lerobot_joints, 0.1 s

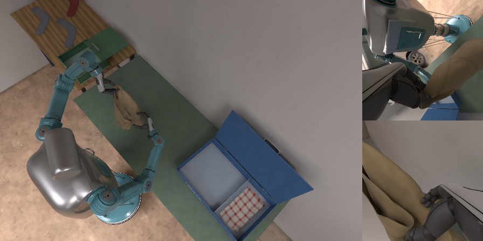R joints 40 7 -38 64 115 -52 -7, 477 88 348, -48 87 -10, 86 49 13, 67, tips 15 6 124, 21 88 126, 4 88 125. L joints 96 42 -46 87 116 -103 -111, 457 184 643, 63 -44 -64, 77 49 41, 0, tips 15 -37 125, 22 -49 125, 4 -46 125. Torso joints 480. Base. Camera 186 -545 1827, 31 26 -91, 72 -69 4
{"right_j1.pos": 39.6, "right_j2.pos": 7.2, "right_j3.pos": -38.1, "right_j4.pos": 64.0, "right_j5.pos": 115.2, "right_j6.pos": -52.4, "right_j7.pos": -6.5, "right_grip.pos": 69, "right_thumb_x.pos": 15.5, "right_thumb_y.pos": 6.0, "right_thumb_z.pos": 124.2, "right_index_x.pos": 20.9, "right_index_y.pos": 87.7, "right_index_z.pos": 125.6, "right_middle_x.pos": 3.8, "right_middle_y.pos": 87.6, "right_middle_z.pos": 124.9, "left_j1.pos": 95.7, "left_j2.pos": 42.1, "left_j3.pos": -45.6, "left_j4.pos": 87.3, "left_j5.pos": 116.2, "left_j6.pos": -102.7, "left_j7.pos": -111.2, "left_grip.pos": 0, "left_thumb_x.pos": 15.1, "left_thumb_y.pos": -37.5, "left_thumb_z.pos": 125.1, "left_index_x.pos": 22.1, "left_index_y.pos": -49.3, "left_index_z.pos": 125.4, "left_middle_x.pos": 4.1, "left_middle_y.pos": -46.5, "left_middle_z.pos": 125.5, "t1.pos": 480.1, "forward.pos": 0.0, "left.pos": 0.0, "turn_left.pos": 0.0}

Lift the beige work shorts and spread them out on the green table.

{"right_j1.pos": 40.1, "right_j2.pos": 4.9, "right_j3.pos": -38.6, "right_j4.pos": 62.0, "right_j5.pos": 115.3, "right_j6.pos": -53.5, "right_j7.pos": -7.7, "right_grip.pos": 70, "right_thumb_x.pos": 15.5, "right_thumb_y.pos": 6.1, "right_thumb_z.pos": 124.3, "right_index_x.pos": 20.7, "right_index_y.pos": 87.2, "right_index_z.pos": 125.4, "right_middle_x.pos": 3.9, "right_middle_y.pos": 87.6, "right_middle_z.pos": 124.8, "left_j1.pos": 95.8, "left_j2.pos": 42.1, "left_j3.pos": -45.6, "left_j4.pos": 87.3, "left_j5.pos": 116.2, "left_j6.pos": -102.7, "left_j7.pos": -111.2, "left_grip.pos": 0, "left_thumb_x.pos": 18.7, "left_thumb_y.pos": -71.7, "left_thumb_z.pos": 108.3, "left_index_x.pos": 18.1, "left_index_y.pos": -28.0, "left_index_z.pos": 114.6, "left_middle_x.pos": 5.2, "left_middle_y.pos": -35.7, "left_middle_z.pos": 119.2, "t1.pos": 480.1, "forward.pos": 0.1, "left.pos": -0.1, "turn_left.pos": 0.0}
